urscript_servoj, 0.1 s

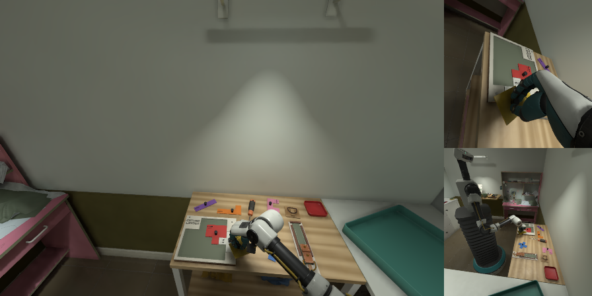R joints -5 34 106 44 -63 -17, 416 -341 74, -1 0 -100, 91 42 -1, 9, tips 15 33 124, 24 56 125, 6 58 125, -10 41 60, -22 41 54. Torso joints 447. Base. Head -31 29. Camera 68 -52 777, 75 -45 -48, -52 -86 0
servoj([-0.0892, 0.5866, 1.8541, 0.7661, -1.1024, -0.3023])
rq_move(231)
set_thumb([0.015, 0.033, 0.124])
set_index([0.024, 0.056, 0.125])
set_middle([0.006, 0.058, 0.125])
set_ring([-0.010, 0.041, 0.060])
set_little([-0.022, 0.041, 0.054])
set_torso([0.447])
set_base([0.000, 0.000, 0.0000])
set_head([-0.5418, 0.4986])

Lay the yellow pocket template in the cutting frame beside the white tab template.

servoj([0.0898, 0.5324, 1.7146, 0.9883, -1.3114, -0.7748])
rq_move(255)
set_thumb([0.015, 0.038, 0.123])
set_index([0.024, 0.053, 0.124])
set_middle([0.006, 0.056, 0.124])
set_ring([-0.011, 0.041, 0.059])
set_little([-0.021, 0.041, 0.055])
